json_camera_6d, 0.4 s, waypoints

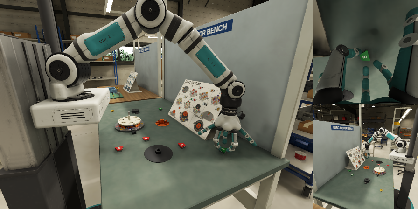R 300 180 625, 1 96 28, -45 26 -86, 45, tips 0 -31 146, 113 -37 129, 17 24 146, -18 25 146, -113 -37 129. Base. Camera 389, -1 -96 -28
{"arm": {"position": [0.300, 0.180, 0.625], "rotation": [0.895, 0.117, -0.432, -0.447, 0.260, -0.856], "gripper": 0.045, "thumb": [0.000, -0.031, 0.146], "index": [0.113, -0.037, 0.129], "middle": [0.017, 0.024, 0.146], "ring": [-0.018, 0.025, 0.146], "little": [-0.113, -0.037, 0.129]}, "base": [0.000, 0.000, 0.000]}

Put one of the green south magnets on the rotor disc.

{"arm": {"position": [0.300, 0.194, 0.630], "rotation": [0.895, 0.116, -0.431, -0.446, 0.260, -0.856], "gripper": 0.031, "thumb": [0.000, -0.023, 0.146], "index": [0.112, -0.037, 0.130], "middle": [0.012, 0.018, 0.146], "ring": [-0.014, 0.018, 0.146], "little": [-0.113, -0.037, 0.128]}, "base": [0.000, 0.000, 0.000]}
